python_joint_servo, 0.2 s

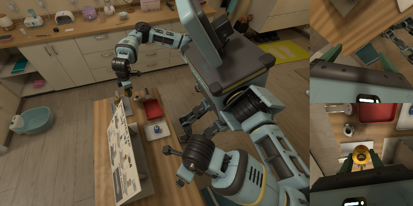R joints 131 32 -100 95 -79 87 -129, 531 -153 172, 1 -1 -100, -17 99 -1, 49. L joints 145 77 -98 123 106 -103 -4, 382 371 240, 0 0 -100, -78 -63 0, 110. Torso joints 397. Base. Camera 515 457 825, -15 -59 -80, -96 28 -3
right.servo_j([2.286, 0.564, -1.743, 1.653, -1.387, 1.517, -2.246])
right.gripper.move(0.049)
left.servo_j([2.537, 1.345, -1.713, 2.143, 1.848, -1.790, -0.070])
left.gripper.move(0.110)
torso.move(0.397)
base.move(0.000, 0.000, 0.000)

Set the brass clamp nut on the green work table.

right.servo_j([2.235, 0.532, -1.792, 1.731, -1.435, 1.430, -1.918])
right.gripper.move(0.037)
left.servo_j([2.538, 1.345, -1.712, 2.144, 1.848, -1.791, -0.069])
